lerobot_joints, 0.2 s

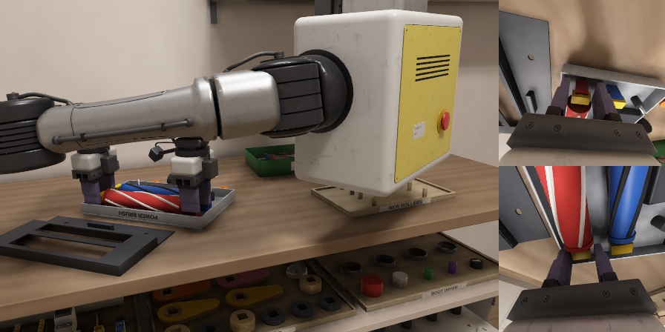R joints 83 -13 -95 99 84 -88 91, 301 194 49, -1 0 -100, 36 -93 0, 39. L joints 82 52 -89 100 84 -85 -109, 532 282 42, 0 -1 -100, 37 -93 1, 39. Torso joints 243. Base. Camera -334 731 352, 64 -72 -27, -75 -66 -3
{"right_j1.pos": 83.5, "right_j2.pos": -13.0, "right_j3.pos": -94.7, "right_j4.pos": 98.5, "right_j5.pos": 83.5, "right_j6.pos": -87.6, "right_j7.pos": 91.0, "right_grip.pos": 42, "left_j1.pos": 81.7, "left_j2.pos": 51.5, "left_j3.pos": -89.3, "left_j4.pos": 100.4, "left_j5.pos": 83.9, "left_j6.pos": -84.8, "left_j7.pos": -109.4, "left_grip.pos": 42, "t1.pos": 243.4, "forward.pos": 0.0, "left.pos": 0.0, "turn_left.pos": 0.0}

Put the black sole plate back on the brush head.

{"right_j1.pos": 84.1, "right_j2.pos": -13.1, "right_j3.pos": -93.8, "right_j4.pos": 98.6, "right_j5.pos": 84.3, "right_j6.pos": -88.3, "right_j7.pos": 91.0, "right_grip.pos": 42, "left_j1.pos": 82.6, "left_j2.pos": 51.8, "left_j3.pos": -88.7, "left_j4.pos": 100.8, "left_j5.pos": 84.6, "left_j6.pos": -85.9, "left_j7.pos": -109.3, "left_grip.pos": 42, "t1.pos": 243.6, "forward.pos": 0.1, "left.pos": 0.1, "turn_left.pos": 0.0}
